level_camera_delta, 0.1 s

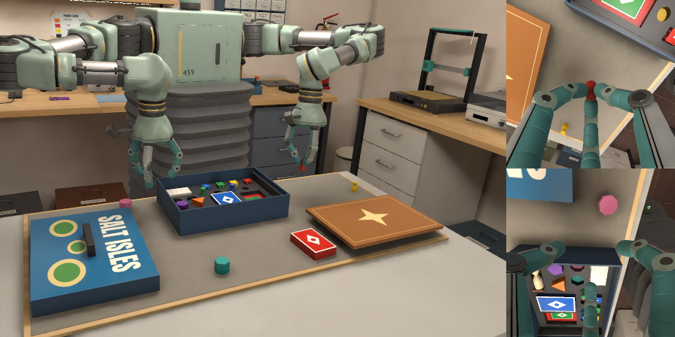R -212 398 959, 0 100 1, 1 -1 100, 70, tips 0 -43 146, 38 22 147, -37 21 146. L 155 376 1070, -1 99 -12, -99 0 16, 10, tips 0 14 146, 11 -6 147, -11 -6 146. Base. Camera 501, 2 36 93, 100 -6 0

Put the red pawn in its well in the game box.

R442522496499479500501t500500500i499500500m500500500 L426502486496508501490t500498499i494503497m505503497 B500500500
